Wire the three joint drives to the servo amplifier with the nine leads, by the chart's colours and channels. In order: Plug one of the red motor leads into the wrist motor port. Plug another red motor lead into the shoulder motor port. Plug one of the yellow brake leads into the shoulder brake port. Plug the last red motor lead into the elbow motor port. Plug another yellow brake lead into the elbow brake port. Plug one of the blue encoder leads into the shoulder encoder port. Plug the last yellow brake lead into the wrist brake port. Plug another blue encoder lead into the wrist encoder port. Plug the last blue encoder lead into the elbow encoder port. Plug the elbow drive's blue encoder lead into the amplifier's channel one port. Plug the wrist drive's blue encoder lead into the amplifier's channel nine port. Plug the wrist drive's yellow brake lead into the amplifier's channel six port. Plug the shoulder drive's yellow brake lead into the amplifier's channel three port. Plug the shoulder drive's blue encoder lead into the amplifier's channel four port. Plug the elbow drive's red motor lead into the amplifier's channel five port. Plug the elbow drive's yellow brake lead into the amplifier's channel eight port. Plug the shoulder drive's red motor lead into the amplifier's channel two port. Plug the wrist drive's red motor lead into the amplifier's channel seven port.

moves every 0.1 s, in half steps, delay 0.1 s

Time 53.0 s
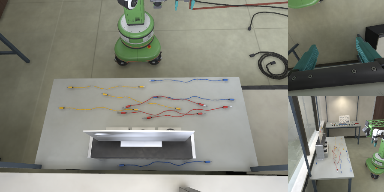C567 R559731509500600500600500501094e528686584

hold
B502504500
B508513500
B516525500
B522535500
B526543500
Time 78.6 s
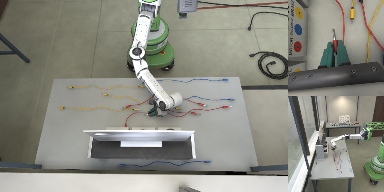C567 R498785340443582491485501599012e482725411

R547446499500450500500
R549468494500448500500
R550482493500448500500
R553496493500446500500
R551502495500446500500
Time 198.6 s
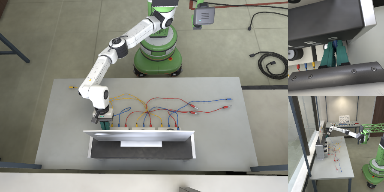C567 R440743305499583444400500502011e456713417

R501498501
R500498503
hold
hold
R500498503500500500513
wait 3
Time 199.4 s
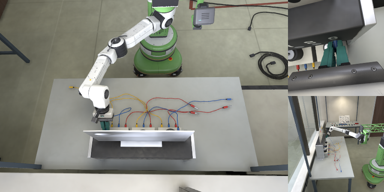C567 R440743305499582443400500502011e455713418

hold
R501498501
R501494504
R499476520
R490458541500506500500
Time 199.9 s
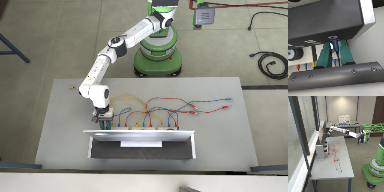C567 R440742306499582443400500502024e454713419

R466456567500522500500
R442472589501538499500
R423494597501550499500
R418516597500554500500
R416530596500554500500
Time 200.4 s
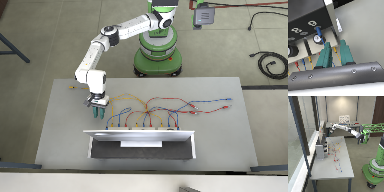C567 R428735324484582445404500527024e442707436

R419540596501552499500e470502572
R421548594501552499500e475508562
R422552593500552500500
R425552590501550501500
R426556592503550500500
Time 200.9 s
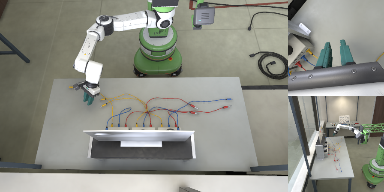C567 R407746349460582458428500569024e434707456

R426556592501550499500
R426556592500550500500
R428556591500550500500
R429556592500550500500
R429556592501550501500
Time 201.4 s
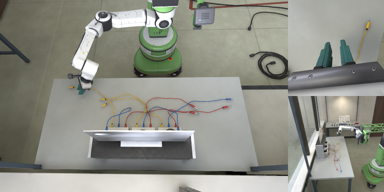C567 R387761373446582481467500594024e431711467

R434558588501548501500
R440566577500540500500
R450568558500530500500
R467560532500518500500
R482544513500508500500
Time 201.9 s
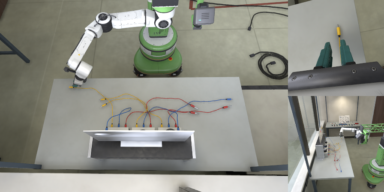C567 R369778395443582503505500600024e430719471

R494522505
R499506501
hold
hold
R489506499
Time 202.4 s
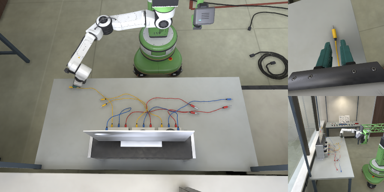C567 R367784397443582505509500600024e430722470

R476514500501498501500
R466524501501496501500
R462528502500496500500
R467530502
R476526500500498500500
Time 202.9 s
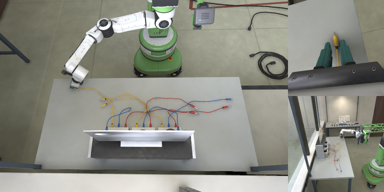C567 R359790397443582504507499600024e430725467

R484522500
R491514502
R499506501
R500502500
hold
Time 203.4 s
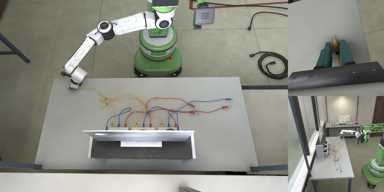C567 R356794397443582504506499600024e431729465

R500500500500500500476
hold
hold
hold
hold
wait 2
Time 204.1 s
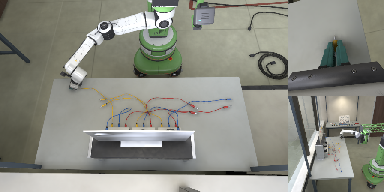C567 R356794397443582504506499600010e431729465

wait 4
R499502501
hold
hold
R501474499500498500500
R509446495500496500500
R534424475500486500500
R562424458500476500500
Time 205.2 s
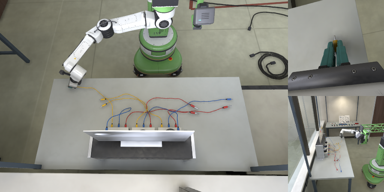C567 R358787396442582502504500600010e430726466

R580428445500468500500
R587436442500466500500
R592442438500464500500
R592442438501464499500
R592440438500462497500
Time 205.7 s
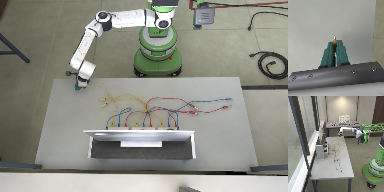C567 R380769381444581485473499596010e430715470

R593440436499462499500
R592442438500464500500
R593442439500464500500
R593440439500464500500
R594442438500464500500
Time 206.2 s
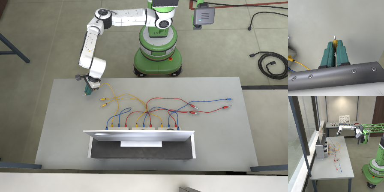C567 R405753365452582467443499582010e431707467

R594442438501462499500
R594444441500462497500
R597448438499462499500
R599454437500462500500
R602460437500462500500
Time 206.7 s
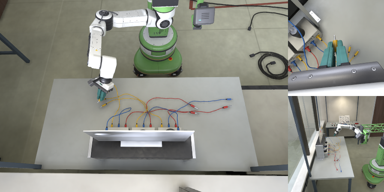C567 R431738348467582453418499557010e435701457

R603468435499460499500
R605484434499458499500
R607500434500458500500
R606516436500460500500
R600530435500462500500
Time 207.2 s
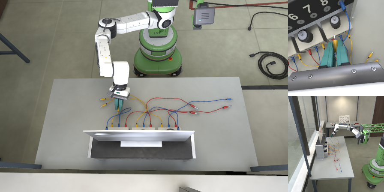C567 R460734331487582445403499523010e441701442

R579538430499470499500
R558536424499478499500
R531528435499488501500
R513518454499494501500
R501506477
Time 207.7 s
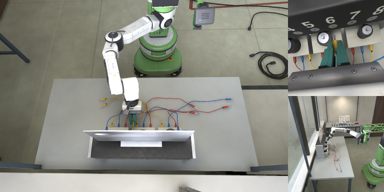C567 R476743313498582443400499502010e450708424

R499502493
hold
hold
hold
hold
